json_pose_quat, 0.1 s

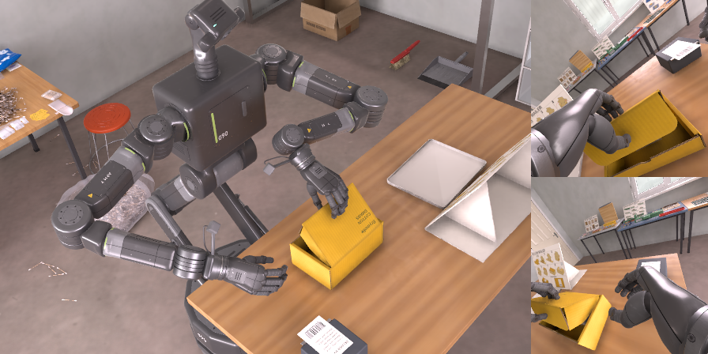R 474 -236 177, 0 85 -53, 100 0 0, 30, tips 15 24 124, 20 70 125, 4 69 125, -13 70 122, -28 72 109. L 440 0 163, 22 0 -98, -98 0 -22, 40, tips 14 -18 124, 21 -72 125, 4 -73 125, -12 -71 122, -28 -70 109. Base. Camera 1273 -872 1381, -58 47 -66, 70 71 -11
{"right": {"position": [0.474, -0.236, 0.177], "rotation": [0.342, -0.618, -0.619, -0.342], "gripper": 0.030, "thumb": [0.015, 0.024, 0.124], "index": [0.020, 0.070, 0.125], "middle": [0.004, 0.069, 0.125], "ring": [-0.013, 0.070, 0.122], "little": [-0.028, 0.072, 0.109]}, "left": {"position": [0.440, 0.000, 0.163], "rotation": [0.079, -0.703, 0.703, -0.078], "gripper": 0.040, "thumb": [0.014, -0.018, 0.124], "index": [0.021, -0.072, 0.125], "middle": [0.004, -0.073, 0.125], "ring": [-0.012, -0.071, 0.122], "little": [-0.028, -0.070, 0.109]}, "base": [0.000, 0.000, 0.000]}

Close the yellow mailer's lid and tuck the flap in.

{"right": {"ring": [-0.013, 0.069, 0.121]}, "left": {"position": [0.435, 0.000, 0.155], "rotation": [0.100, -0.700, 0.700, -0.102], "gripper": 0.025, "thumb": [0.013, -0.025, 0.123], "index": [0.021, -0.070, 0.124], "middle": [0.004, -0.072, 0.125], "ring": [-0.012, -0.071, 0.121], "little": [-0.028, -0.071, 0.109]}}
